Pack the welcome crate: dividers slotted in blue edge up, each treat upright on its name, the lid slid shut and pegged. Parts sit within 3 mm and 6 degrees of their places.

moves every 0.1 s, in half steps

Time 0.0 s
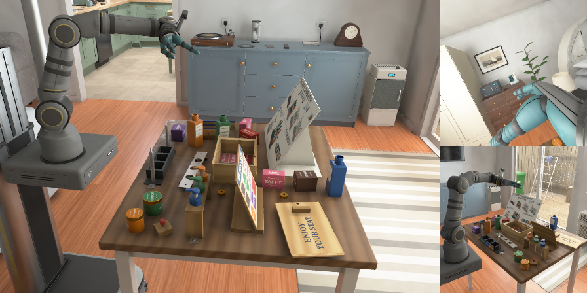C526 R472555509572532439439487421081t513490603i518589604m503590605e379545532

R501500497
R501494497
R501480497e500482500
R499460498e500464500
R499444498e500448500
R499436498e500444500
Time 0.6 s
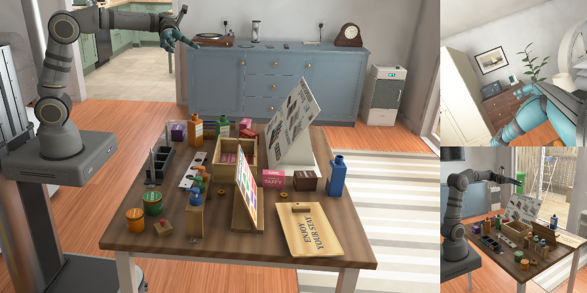C526 R472550509572532439439487421081t513490603i518589604m503590605e379541532

R501438497e500444500
R501448497e500444500
R501466497e500454500
hold
hold
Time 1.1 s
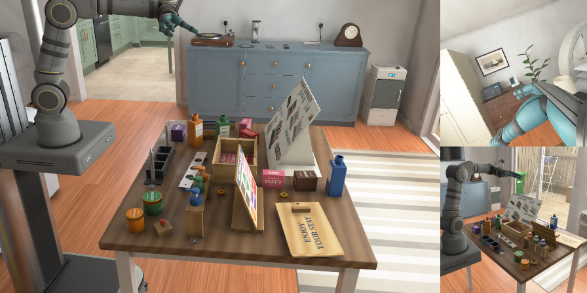C526 R472540508573532439439487421081t513490603i518589604m503590605e379530532

hold
hold
hold
R504506499
R515522501499496496500
R528548503496492495500
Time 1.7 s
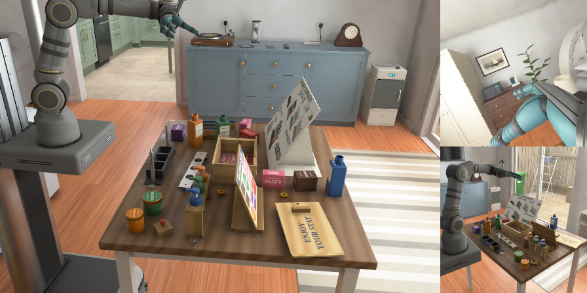C526 R473542509573531440440488421081t513490603i518589604m503590605e380530532

R542578507495488491500e523508513
R552608510494484489500e533512523
R555640513496478487500e538518532
R551670515497472484500e542522539
R538696513501468485500e543528549
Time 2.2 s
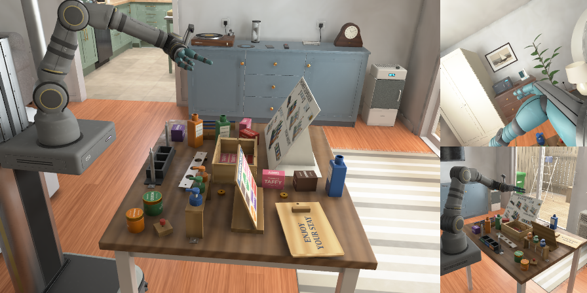C526 R484567512583521449450489414081t513490603i518589604m503590605e387533536

R520712508506464487500e541534560
R503716503514456491500e535540573
R496702508518446496500e521542584
R503670528520430508500e504542589
R518626560516420524500e487534582
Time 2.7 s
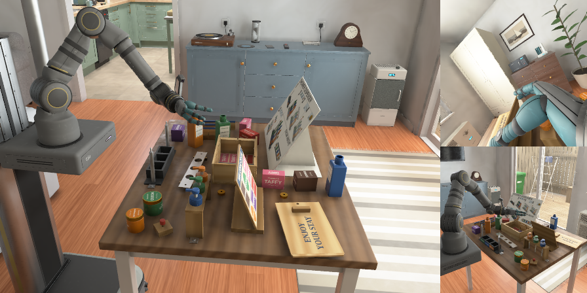C526 R487608516597521486486498401081t513490603i518589604m503590605e394541551

R527588588507414540500e471522566
R524560604494416552500e466512551
R513546603482422561500e463506540
R495538588470432563500e460502532
R478534562460444564500e460502526
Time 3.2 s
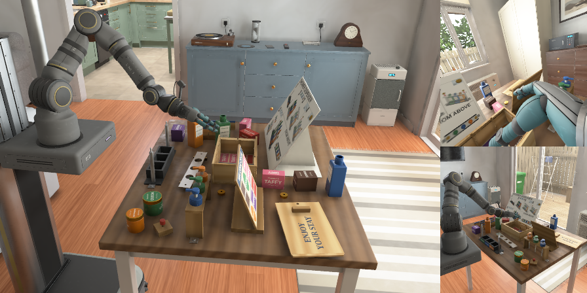C526 R489621538576556532540497409081t513490603i518589604m503590605e387545563

R467526534452456560500e463500523
R460516507449468555500e465500520
R460506486449478549500
R462494473450486540500
R468486466454490532500e472500511
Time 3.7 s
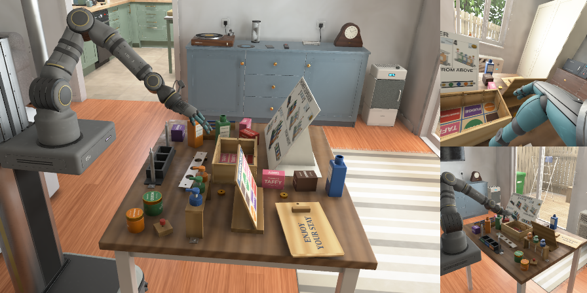C526 R480625538544588518560486422081t513490603i518589604m503590605e380545567

R474480466459494524500
R481480468468498517500
R487484475478500511500
R493490485487500506500
hold
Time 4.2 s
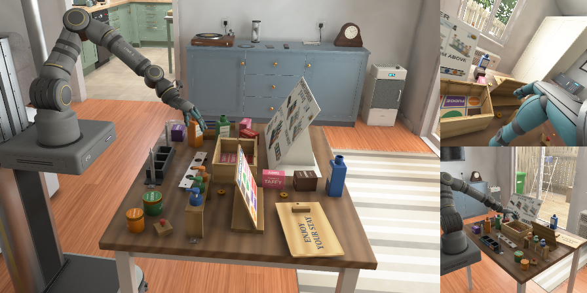C526 R476622532534594502564478426081t513490603i518589604m503590605e377545569

R499498496
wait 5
R501500497
hold
hold
R501498497 B500503500
B501511502
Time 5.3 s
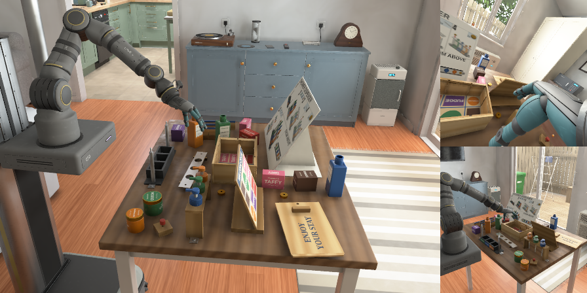C526 R476622532534594502564478426081t513490603i518589604m503590605e377546569

B503523503
B504535505
B505546506
B506555508
B507563509
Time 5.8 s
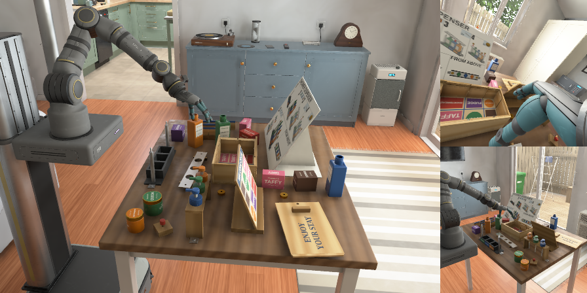C526 R481621552534594502565478427081t513490603i518589604m503590605e381545588

B507567510
B507569510
B507568509
B507565509
B507560508
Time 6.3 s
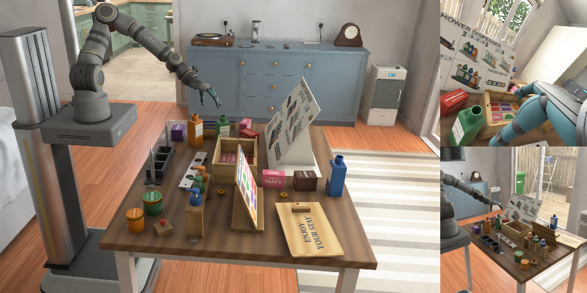C526 R489621591534594503568478430081t513490603i518589604m503590605e387545623

B506552507
B505543506
B503531505
B502519503
hold
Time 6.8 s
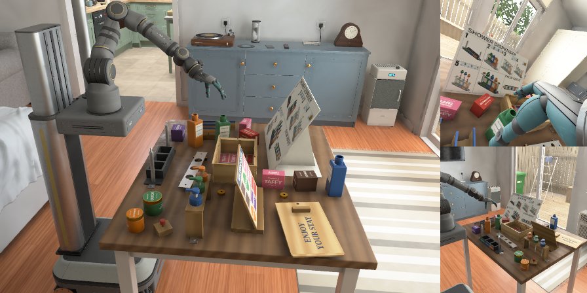C526 R493621613534594504569478431081t513490603i518589604m503590605e391545643

hold
hold
hold
hold
hold
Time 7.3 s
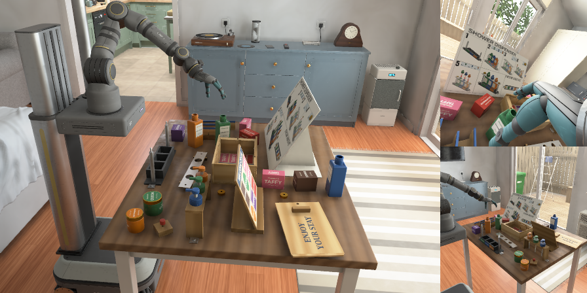C526 R493621613534594504569478431081t513490603i518589604m503590605e391545643

hold
R498500509506512499500t500504501i500497501m500496500
R493500522510524499500t500509501i500491501m500490500
R490500542516540500500t500511501i500489501m500488500
R489500554522552505500t500513500i500488500m500488500
